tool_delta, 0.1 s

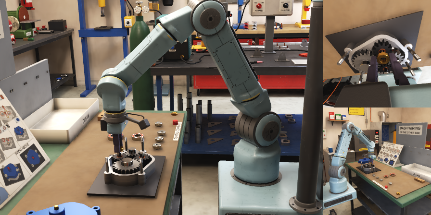R -148 466 1101, -1 100 0, 12 0 99, 25. Base. Camera 563, -1 30 95, 100 3 0

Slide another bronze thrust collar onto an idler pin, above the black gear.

R500499503500500500475 B500500500
